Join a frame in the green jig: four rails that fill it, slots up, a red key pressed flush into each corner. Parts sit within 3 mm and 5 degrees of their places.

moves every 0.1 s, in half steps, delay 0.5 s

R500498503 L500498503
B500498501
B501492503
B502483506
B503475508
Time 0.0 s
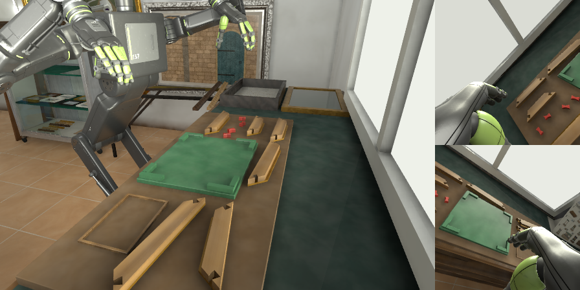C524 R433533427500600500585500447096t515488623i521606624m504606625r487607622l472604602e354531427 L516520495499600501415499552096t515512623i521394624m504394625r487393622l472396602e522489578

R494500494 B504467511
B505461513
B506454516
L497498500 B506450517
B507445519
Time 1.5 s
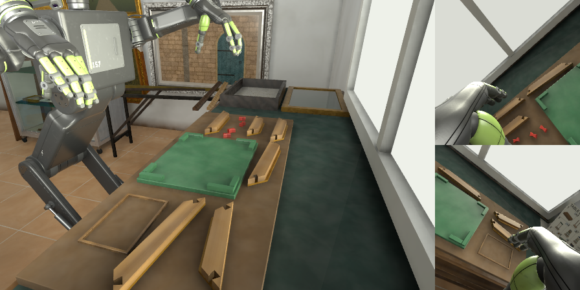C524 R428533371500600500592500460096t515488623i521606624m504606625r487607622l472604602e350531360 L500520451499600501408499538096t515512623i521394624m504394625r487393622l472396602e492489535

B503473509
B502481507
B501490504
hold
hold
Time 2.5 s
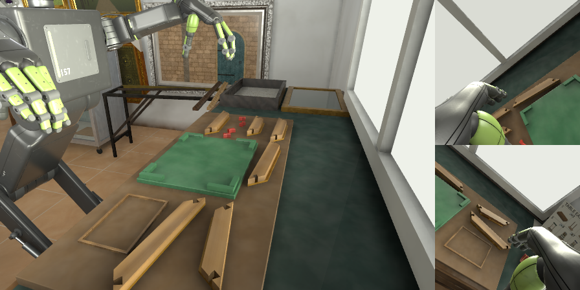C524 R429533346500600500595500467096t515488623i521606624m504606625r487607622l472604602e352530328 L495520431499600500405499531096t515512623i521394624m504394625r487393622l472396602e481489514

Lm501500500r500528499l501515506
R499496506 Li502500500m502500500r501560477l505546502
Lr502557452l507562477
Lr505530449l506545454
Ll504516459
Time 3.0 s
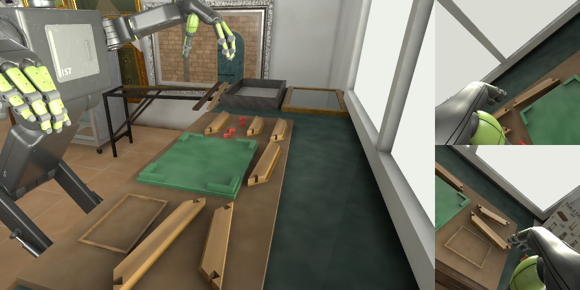C524 R429533346500600500594500467096t515488623i521606624m504606625r487607622l472604602e352531329 L495520431499600501405499531096t515512623i521394624m504394625r488394622l472396602e481489513

Lr500500490l501500482
Ll500498495
Lr500500499l500499497
Ri501500500r500495501 Ll501500498
Rm501500500r500472499l501485506 Ll501500499
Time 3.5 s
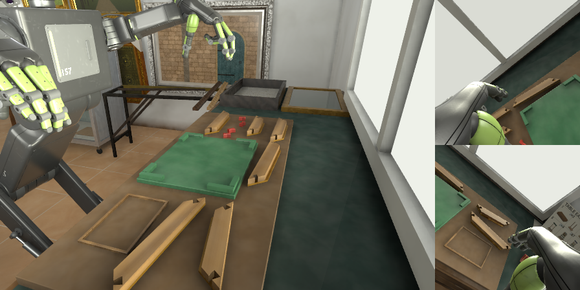C524 R429533346500600500594500467096t515488623i521606624m504606625r487607622l472604602e352531329 L495520431499600501405499531096t515512623i523394624m506394625r490460569l478463566e481489513

Ri502500500m502500500r501441477l505454502
Rr502443452l507438477
Rr504469449l505456453
Rl502484461
Rl501500480
hold
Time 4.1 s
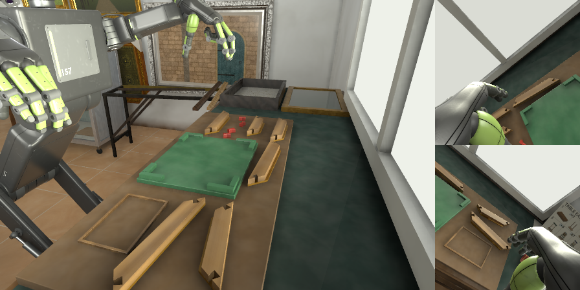C524 R429533346500600500594500467096t515488623i522605624m505606625r486571618l473583609e352531329 L495520431499600501405499531096t515512623i523394624m506394625r490460566l479461560e481489513

Rr500500499
R504500499l500500499
R512504492503504498500l500500499e506510501
R521510484505508497500e514522503
R533516478507508496500e524528504
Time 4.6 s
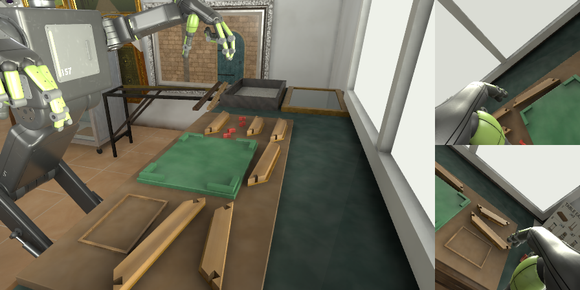C524 R429533346500600500594500467096t515488623i523606624m506606625r490540567l479539561e352531329 L495520431499600501405499531096t515512623i523394624m506394625r490460566l479461560e481489513

R543522474509510496500e531532504
R554530472509512496500e539536505
R562536474507510496500e545536507
R570542478505510497500e550534508
R574544485503508501500e559532509
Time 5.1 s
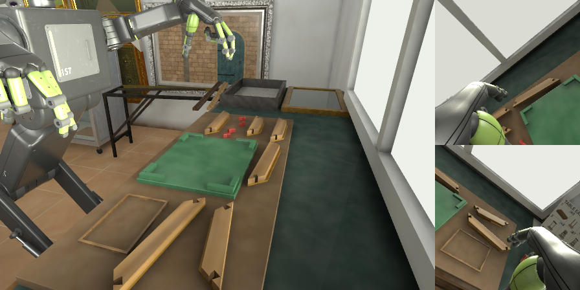C524 R434536343502600504593500463096t515488623i523606624m506606625r490540566l479539560e354534329 L495520431499600501405499531096t515512623i523394624m506394625r490460566l479461560e481489513

R577544490498506501500e564526511
R579544496496504501500
R573540502492504503500
R567534507491502504500
R556526509489500502500 L498498504
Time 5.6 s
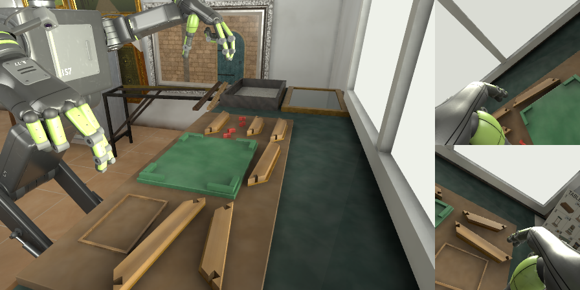C524 R451546336504599510589501455096t515488623i523606624m506606625r490540566l479539560e368543331 L495520431499600501405499531096t515512623i523394624m506394625r490460566l479461560e481489513

R547518510491498501500e538500506
R532510508493498500500e527496504
R518504505493500500500e517498503
R505500504497500499500
R499498503
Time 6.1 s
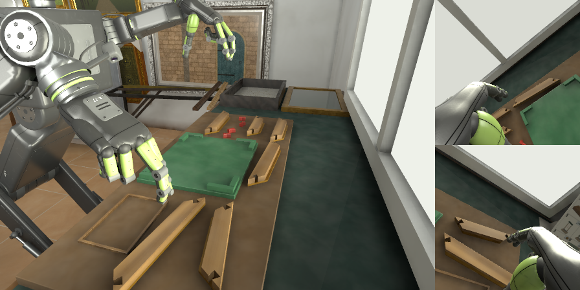C524 R470557336500600504588502453096t515488623i523606624m506606625r490540566l479539560e384547334 L495520431499600501405499531096t515512623i523394624m506394625r490460566l479461560e481489513

hold
hold
hold
hold
R499494506
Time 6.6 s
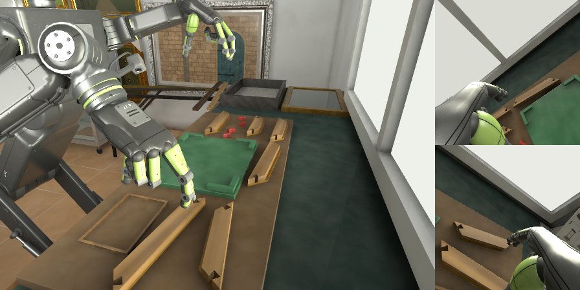C524 R475559337500600500589500454096t515488623i523606624m506606625r490540566l479539560e387546334 L495520431499600501405499531096t515512623i523394624m506394625r490460566l479461560e481489513

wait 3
Rt500508501i500489501m500492500 L509510496t500492501i500511501m500508500
Rt500512501i500485501m500488500 L521526489t500488501i500515501m500512500
Rt500514501i500487500m500488500 L535546480500502500500t500486501i501513500m500512500
Rt500512500i501489500m500488500 L546558472500504500500t500488500i501511500m500512500
Rt500512500i501488500m500488500 L553566468t500487500i500512500m500512500
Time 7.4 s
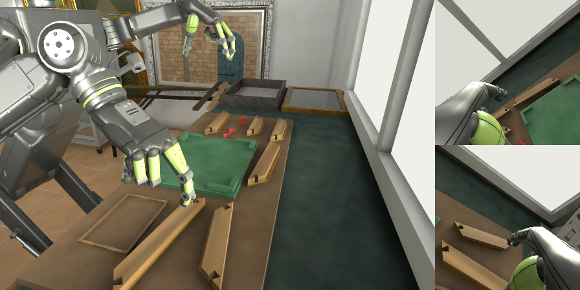C524 R475559337500600500589500454096t515488623i523606624m506606625r490540566l479539560e388546334 L495520431499600501405499531096t515512623i523394624m506394625r490460566l479461560e481489513

Rt500513500i500488500m500488500 L556570468499502498500t500487500i500512500m500512500
R498496504t500511500i500495500m500489500 L556572466497504499500t500490500i500505500m500511500
Rt500503500i500496500m501495500 L556570466497504499500t500497500i500504500m500505500e504534469
Rt500502500m501496500 L556570466t500498500m500504500
Rt500502500i500497500 L556570466499502498500t500498500i500503500
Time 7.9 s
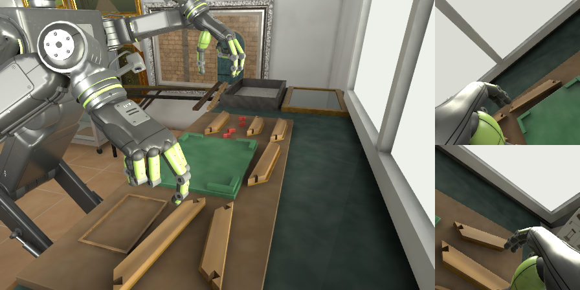C524 R475559337500600500589500454063t515507624i524584625m506587625r490540566l479539560e388546334 L505533425499600501406498533063t515493624i524416625m506413625r490460566l479461560e483497509

Rt501512498i499494499m500493498r500501498l500501498 L556572466499504498500t501488498i499507499m500507498r500500497l500500498
Rt500504500i500498500m500497500r500501500l500500499 L556572468499504498500t500496500i500502500m500502500r500500499l500500499
Rt500498500i500502500m500501500l500500501 L551572472t500502500i500498500m501499500r500500501
Rr500500501 L541572475499502498500l500500501
L527558482r500500501
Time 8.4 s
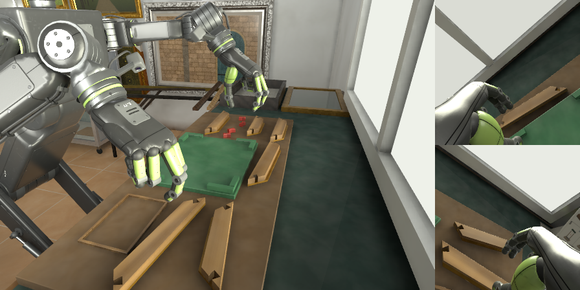C524 R475559337500600500589500454044t515517624i524576625m507576625r490540566l479539560e388546334 L521553415499600501407498536044t515483624i524424625m506424625r490460566l479461560e484507500

L513542491497502499500i500499500
L504520499
hold
hold
hold
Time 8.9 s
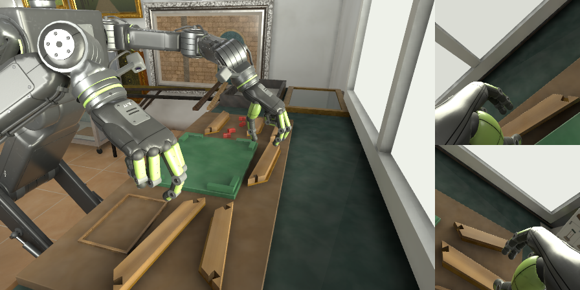C524 R475559337500600500589500454042t515518624i524575625m507575625r490540566l478539560e388546334 L533573407499600501408498538042t515482624i524425625m507425625r490460566l479461559e482518488

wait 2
L498496504
hold
L498496504
L498496504
hold
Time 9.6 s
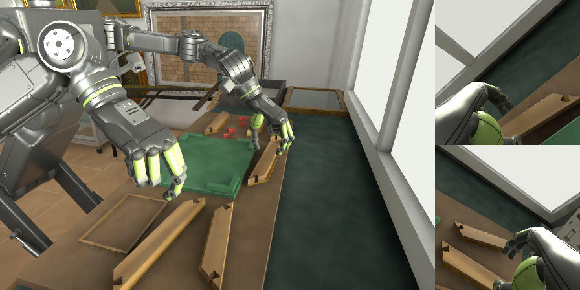C524 R475559337500600500589500454043t515518624i524576625m507575625r490540566l478539560e388546334 L534576407499600500408499539042t515482624i524424625m507425625r490460566l479461560e482520488

hold
L499510506e499502498
L500522507e499506498
L500528507
L498526504
L497520502
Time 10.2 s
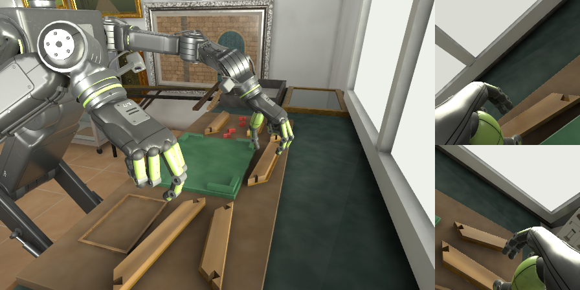C524 R475559337500600500589500454043t515518624i524576625m507575625r490540566l478539560e388546334 L534575407499600500408499539042t515482624i524424625m507425625r490460566l479461560e482520488

L497512502
L499506503
L499500503
hold
hold
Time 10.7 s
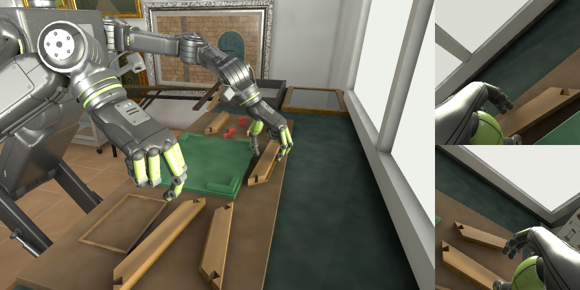C524 R475559337500600500589500454043t515518624i524576625m507575625r490540566l478539560e388546334 L534582408499600500408499539042t515482624i524424625m507425625r490460566l479461560e482523489

Lt500495500i500505500m500504500
hold
Li500505500m500504500
Lt500497500i500505500m500504500
Lt500497500i500504500m500504500
Lt500497500i500505500m500504500
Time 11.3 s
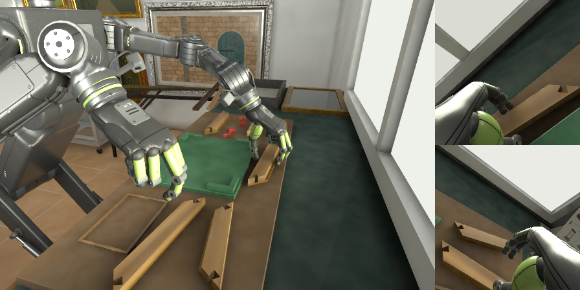C524 R475559337500600500589500454043t515518624i524576625m507575625r490540566l478539560e388546334 L534583408499600500408499539042t515482624i524425625m507425625r490460566l479461560e481523488

Lt500501500i500499500m500504500
Lt500495499i500502499m499501499
Lt501485496i499507498m499505498r500500497l500500498
Lt502475493i499512497m499509496l501500497
L498494501t502475493i498512497m500511496r500500497
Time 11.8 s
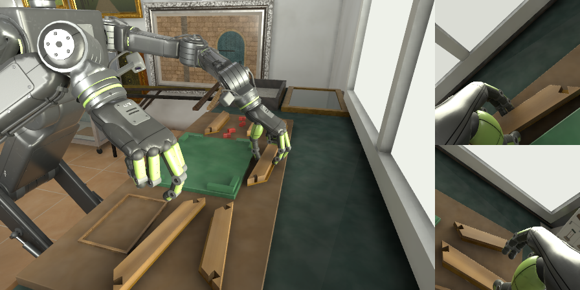C524 R475559337500600500589500454043t515518624i524576625m507575625r490540566l478539560e388546334 L534583408499600500408499539030t515477624i524432626m507432625r490460566l479461560e481523488

L497480502t502476493i498513497r500500497l501499497
L495460503i498513496m500512496r500500497
L483442507r500500497l500500498
L463432510502498499500r500500497l500500498
L435450514e508468531
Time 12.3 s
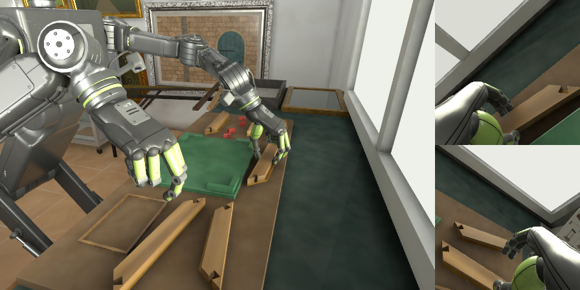C524 R475559337500600500589500454043t515518624i524576625m507575625r490540566l478539560e388546334 L534583408499600500408499539026t515474624i524433625m506432625r490460563l479461557e481523488

L411474518500496500500m499511496r500499497l500499498
L399492521
L399496521500496500500
L399500521501496502500r500499499l500499499e502496513
L398500519501496502500
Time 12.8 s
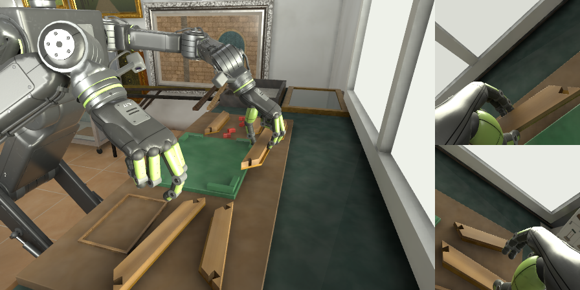C524 R475559337500600500589500454043t515518624i524576625m507575625r490540566l478539560e388546334 L526570409500600501407500538026t515475624i523433625m507433625r490460559l479460553e483516494

L398500519501496502500
L398500519r499499499
L401502520499496503500
L407508518e497510481
L431516512501498502500e497510481
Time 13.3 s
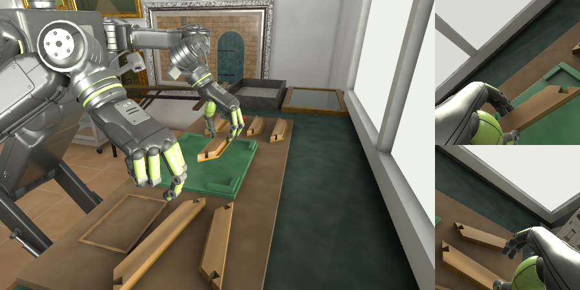C524 R475559337500600500589500454043t515518624i524576625m507575625r490540566l478539560e388546334 L499569414500600500406500534026t515475624i523433625m506433625r490459557l478458551e484515500

L458518508e496512483
L478514507e497508488
hold
hold
hold
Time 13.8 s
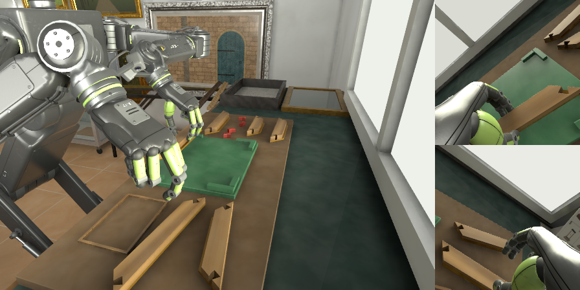C524 R475559337500600500589500454043t515518624i524576625m507575625r490540566l478539560e388546334 L475571418500600500405500532026t515475624i523433625m506433625r490458556l478458551e484518496

L499502498500498500500
L499506496
L499512498
L499514503
L499512503
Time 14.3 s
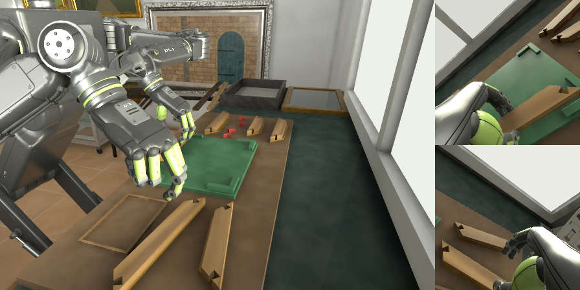C524 R475559337500600500589500454043t515518624i524576625m507575625r490540566l478539560e388546334 L472573419499600501405499531026t515475624i523433625m506433625r490458556l478458551e483519495

L499512503
L497514502
L497514502
L499508503
hold
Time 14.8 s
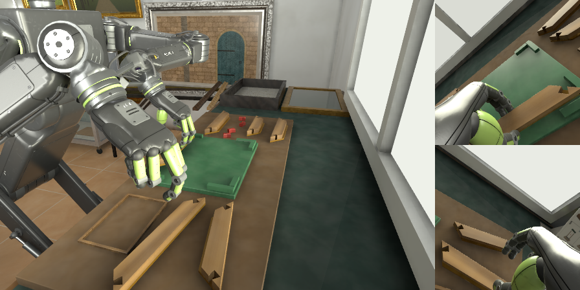C524 R475559337500600500589500454043t515518624i524576625m507575625r490540566l478539560e388546334 L473576418499600501405499530026t515475624i523433625m506433625r490458556l478458551e483521494

hold
hold
R499514503 Lt501488497i499506498m500506498
R499532503 L498496501t500501500i500501500m500501500
R501554504500502500500 Lt500502500i500498500m500498500
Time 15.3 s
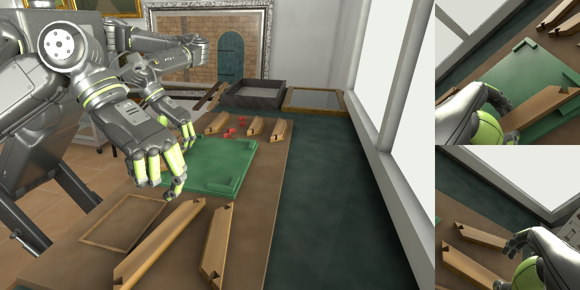C524 R475559337500600500589500454043t515518624i524576625m507575625r490540566l478539560e388546334 L473579418499600501405499531026t515474624i523433625m506433625r490458556l478458551e483523494

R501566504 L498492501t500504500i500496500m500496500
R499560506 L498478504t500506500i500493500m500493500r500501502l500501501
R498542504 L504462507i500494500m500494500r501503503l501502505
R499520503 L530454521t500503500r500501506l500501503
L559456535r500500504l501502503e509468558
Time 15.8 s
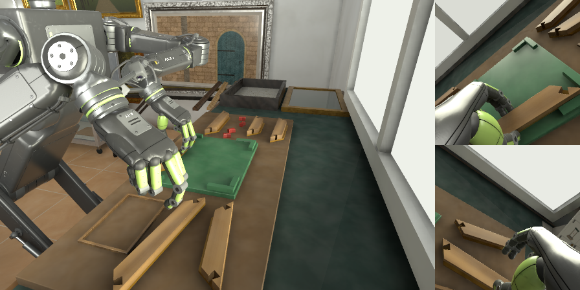C524 R476566337500600500588500453043t515518624i524576625m507575625r490540566l478539560e386549335 L473579418499600501405499531030t515477624i523432625m506432625r490458556l478458551e483523494

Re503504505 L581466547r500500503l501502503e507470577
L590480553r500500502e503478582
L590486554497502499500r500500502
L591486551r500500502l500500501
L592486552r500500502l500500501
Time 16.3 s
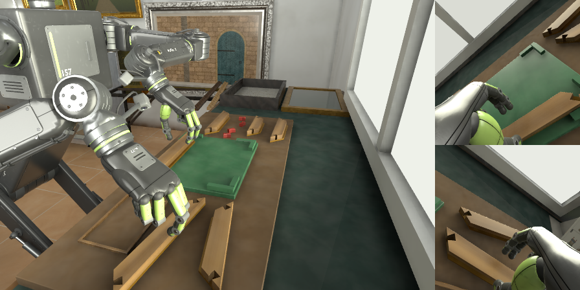C524 R475576337500600500588500453043t515518624i524576625m507575625r490540566l478539560e383551336 L479570421499600501405499531042t515482624i523425625m506424625r490460561l478460555e484517501

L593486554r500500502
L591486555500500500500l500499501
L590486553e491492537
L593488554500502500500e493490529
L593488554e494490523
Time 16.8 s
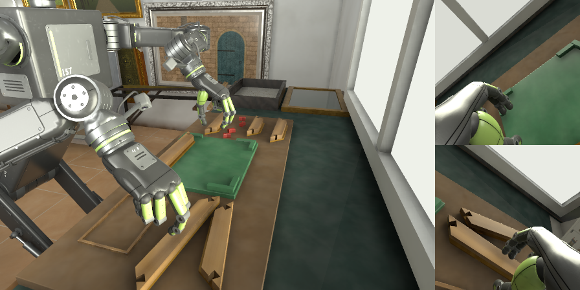C524 R476576338500600500588500453043t515518624i524576625m507575625r490540566l478539560e383552337 L504566435499600500405499531043t515482624i523425625m506424625r490460565l479462558e483514521

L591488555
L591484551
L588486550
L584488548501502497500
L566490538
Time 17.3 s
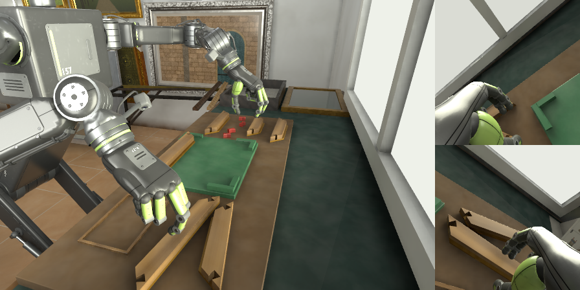C524 R476576338500600500588500453043t515518624i524576625m507575625r490540566l478539560e383552336 L530564450498600500405498532043t515482624i523425625m506424625r490460566l478461559e481512531

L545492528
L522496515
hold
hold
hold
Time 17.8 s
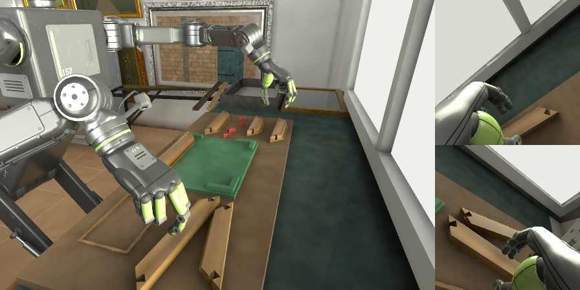C524 R476576338500600500588500453043t515518624i524576625m507575625r490540566l478539560e383552336 L552561463499600500406499533043t515482624i523424625m506424625r490460566l478461559e481512531

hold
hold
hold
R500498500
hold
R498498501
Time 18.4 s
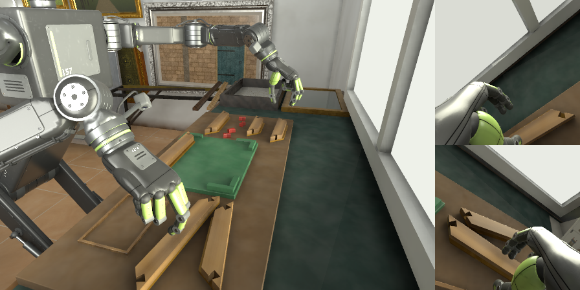C524 R476576338500600500588500453043t515518624i524576625m507575625r490540566l478539560e383552336 L555561465499600500406499533043t515482624i523424625m506424625r490460566l478461559e481512530

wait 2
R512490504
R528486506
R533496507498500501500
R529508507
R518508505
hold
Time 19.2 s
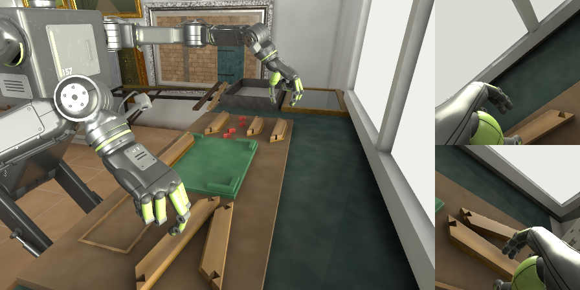C524 R477575338500600500588500453043t515518624i524576625m507575625r490540566l478539560e384552337 L555561464499600500406499533043t515482624i523424625m506424625r490460566l478461559e481512530

hold
hold
R497506499
R497518499501498497500
R497524499
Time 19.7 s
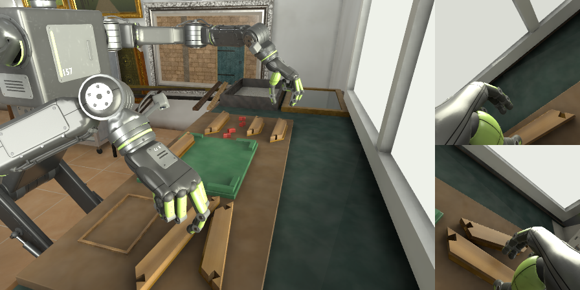C524 R483576339499600500588500453043t515518624i524576625m507575625r490540566l478539560e390553339 L555561465499600500406499533043t515482624i523424625m506424625r490460566l478461559e481512530

R497524499
R498522501
R498514501
R498506501
hold
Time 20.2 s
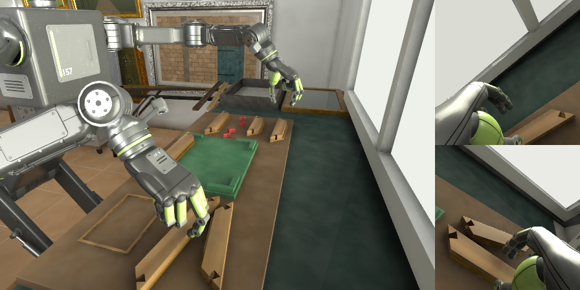C524 R483580339501600500589499454043t515518624i524576625m507575625r490540566l478539560e388554339 L555561465499600500406499533043t515482624i523424625m506424625r490460566l478461559e481512530

hold
hold
Rt500505500i500496500m500496500
hold
Rt500505500i500495500m500496500
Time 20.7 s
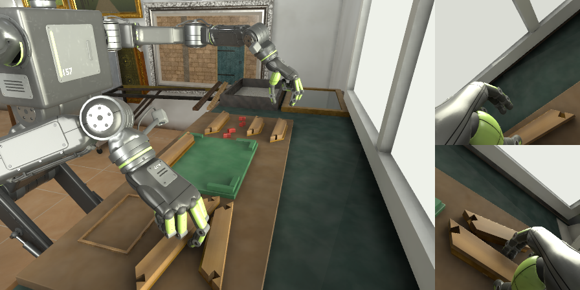C524 R483583339501600500589500454043t515518624i524576625m507575625r490540566l478539560e387555339 L555561465499600500406499533043t515482624i523424625m506424625r490460566l478461559e481512530

Rt500504500i500496500m500496500
Rt500503500i500496500m500496500
Rt500503500i500496500m500496500
Rt499500500i500499500m499500500
Rt500510498i499496499m499497499r500500498l501500498
Rt502520495i499492498m499492497r500500497l501500497
Rt503526492i499489497m500489496r500500497
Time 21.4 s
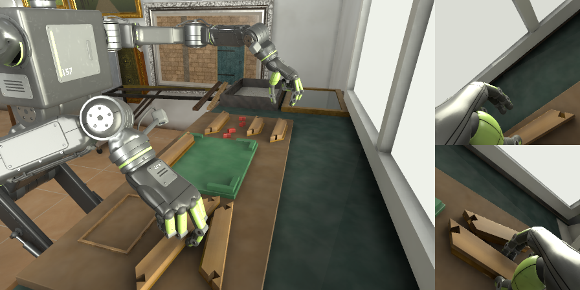C524 R483583339501600500589499454031t515524624i524570625m507570625r490540566l478539560e387555339 L555561465499600500406499533043t515482624i523424625m506424625r490460566l478461559e481512530

R498488501t503524493i499488497m500489496r500500497l501500497e506504506
R497472502t502524492i498486496m500487495r500500497
R501452509r500500497l500500498
R508434523500498500500r500500497l500500498
R519442547500496500500
